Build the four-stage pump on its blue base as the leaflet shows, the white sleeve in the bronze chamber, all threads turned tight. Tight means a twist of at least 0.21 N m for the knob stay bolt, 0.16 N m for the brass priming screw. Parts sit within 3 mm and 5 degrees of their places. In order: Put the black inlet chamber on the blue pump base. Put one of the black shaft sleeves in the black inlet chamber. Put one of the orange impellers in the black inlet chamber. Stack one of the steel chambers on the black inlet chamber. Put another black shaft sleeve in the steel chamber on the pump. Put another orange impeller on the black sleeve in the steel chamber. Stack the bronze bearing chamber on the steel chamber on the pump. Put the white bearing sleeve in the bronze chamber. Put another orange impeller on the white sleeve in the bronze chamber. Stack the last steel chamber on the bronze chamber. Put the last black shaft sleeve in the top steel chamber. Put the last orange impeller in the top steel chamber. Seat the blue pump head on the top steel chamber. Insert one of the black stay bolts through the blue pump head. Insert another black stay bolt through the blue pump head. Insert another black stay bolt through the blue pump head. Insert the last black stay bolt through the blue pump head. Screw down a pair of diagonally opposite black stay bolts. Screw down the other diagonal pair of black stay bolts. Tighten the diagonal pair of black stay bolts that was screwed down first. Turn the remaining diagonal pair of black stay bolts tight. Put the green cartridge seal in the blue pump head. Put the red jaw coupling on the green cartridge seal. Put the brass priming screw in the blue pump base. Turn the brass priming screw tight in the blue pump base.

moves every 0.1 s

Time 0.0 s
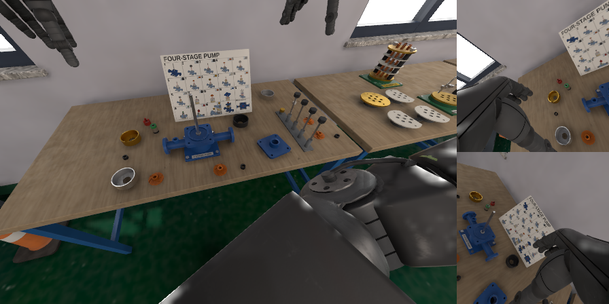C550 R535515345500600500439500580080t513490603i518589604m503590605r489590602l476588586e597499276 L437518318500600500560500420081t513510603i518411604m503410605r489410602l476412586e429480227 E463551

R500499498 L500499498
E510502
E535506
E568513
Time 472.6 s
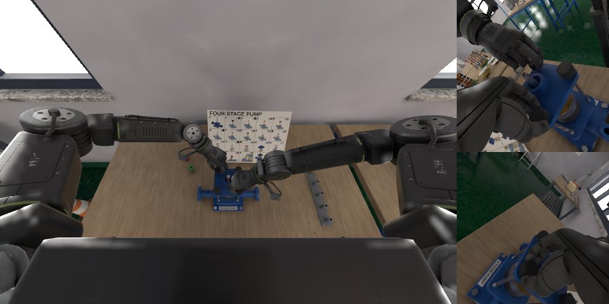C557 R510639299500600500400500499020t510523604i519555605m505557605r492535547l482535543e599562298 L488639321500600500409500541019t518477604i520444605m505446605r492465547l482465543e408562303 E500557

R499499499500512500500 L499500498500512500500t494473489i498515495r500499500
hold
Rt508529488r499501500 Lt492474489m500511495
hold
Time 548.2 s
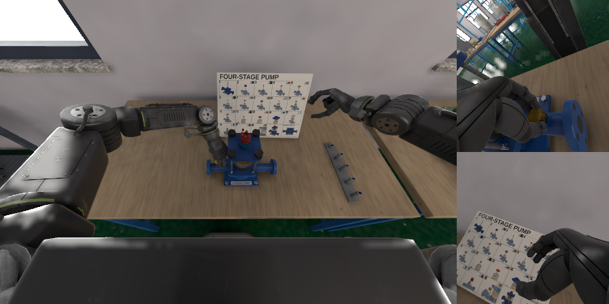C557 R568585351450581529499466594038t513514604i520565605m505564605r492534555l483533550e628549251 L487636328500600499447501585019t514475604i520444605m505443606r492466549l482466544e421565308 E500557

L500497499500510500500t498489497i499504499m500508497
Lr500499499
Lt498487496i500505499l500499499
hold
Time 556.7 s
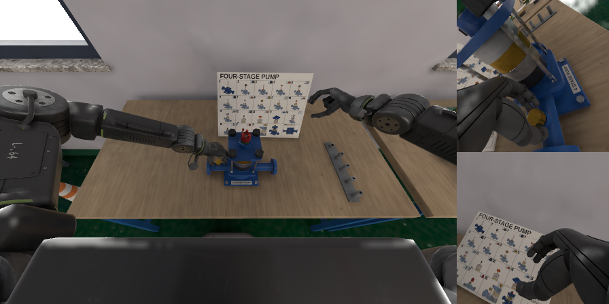C557 R569584351450581529498466594038t513514604i520565605m505564605r492534555l483533550e628549252 L488635327500600499407500464032t512483604i520438605m506438605r492466554l482467548e406552303 E500557

L500500500501473500500l500500501
L500500499500457500500t500499500l500501501
L499499500501443500500t500495500i500504500m500504500
L498498501502437500500e513548492
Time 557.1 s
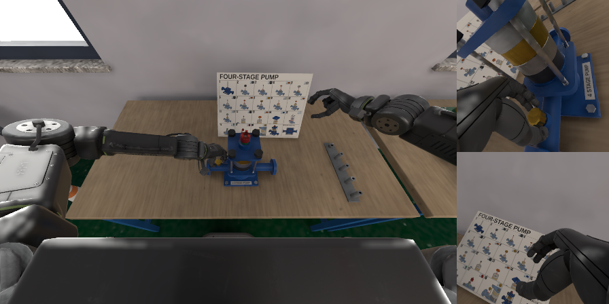C557 R569585351450581529499466594038t513514604i520565605m505564605r492534555l483533550e628549252 L488636327500600498429499430030t512482604i520439605m506439605r492466555l482467550e401567297 E500557

L499498500502463499500i500505500m500504500
L500499499501504499500t500496500i500505500m500504500
L500501498500541500500t500499500i500501500m500501500e490471504
L499501498500560500500t502484495i499507498m499507498r500500499l500500499
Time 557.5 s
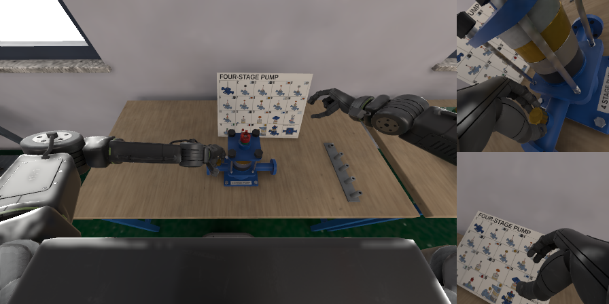C557 R568585351450581529499466594038t513514604i520565605m505564605r492534555l483533550e628549252 L488636328500600499440499420022t513478605i520443605m506443605r492466555l482467550e402571296 E500557

L499499498500560499500t503472489i498513496m499513495r500500497l501500498
L499497500500551498500t503472488i498515495m499515494
L499497501501543498500t503475489l501499498e521456520
L499497503501540499500t503477490i498513496r500500498l501500498e512490509
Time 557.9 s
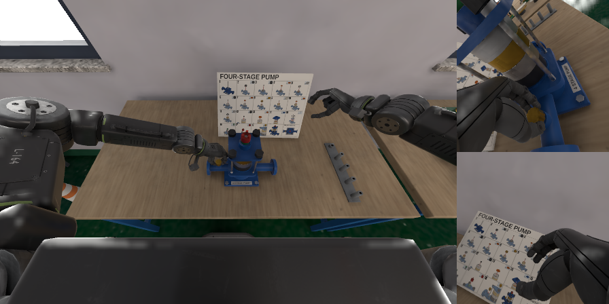C557 R569585351450581529499466594038t513514604i520565605m505564605r492534555l483533550e628549251 L488636327500600499404499472018t513474604i520444605m504443605r492466552l483467548e405554302 E500557

L499497502501545500500t502479492i498512497m501513495r500500498
L500497501500553499500t500482493i498511497m501511496r500500498l500500498
L500497500499561498500t498484494i499509497m501509496r500500498l500500498
L500497499499565498500t497487496i499508498m500508497r500500498e534524513
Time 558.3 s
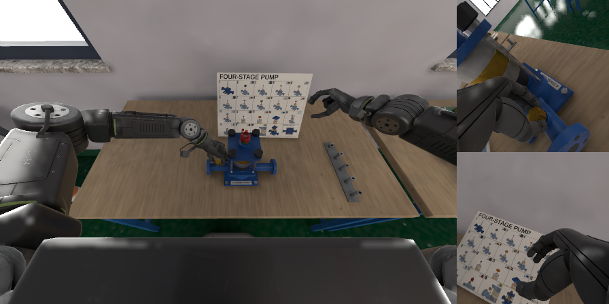C557 R569585351450581529499466594038t513514604i520565605m505564605r492534555l483533550e628549252 L487636328499600500404499527018t515474604i520443605m505443605r492466550l483467545e408561304 E500557

L500497499499567499500t496489497i499507498m500507498r500500498l500499498e546510519
L500497499499560499500t497492498i499505499m500505498l500499499e548498520
L500497499499525500500t500497499i500501499m500502499r500500501l500500501
L500497499500484500500t502499500i500499500m500499500
